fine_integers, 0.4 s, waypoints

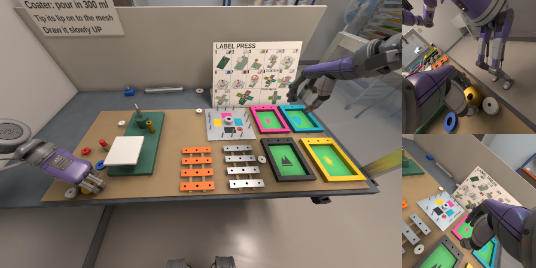R 480 -302 228, 0 0 -100, 97 25 -1, 39, tips 15 20 124, 24 74 125, 6 73 125, -10 40 66. L 347 348 26, 0 0 -100, 31 95 0, 45, tips 15 -16 124, 24 -76 125, 5 -77 125, -10 -41 60. Base. Head -3 50. Camera 177 -4 464, 65 -3 -76, -4 -100 0
47966,-30164,22761,-19171,-24848,63,3903,1505,1961,12439,2355,7386,12512,604,7343,12533,-996,4015,6613,34711,34768,2639,4933,31013,0,4545,1532,-1612,12443,2428,-7636,12523,545,-7677,12511,-1037,-4092,5952,0,0,0,-437,8679

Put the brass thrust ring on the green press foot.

47984,-30149,22761,-19171,-24848,66,3911,1519,1938,12441,2377,7320,12534,601,7363,12539,-996,4043,6651,36178,34175,6562,3251,31245,12,3049,1666,-4633,11725,2259,-6077,12226,531,-6069,12082,-1037,-4206,5633,-3,3,0,-446,8678
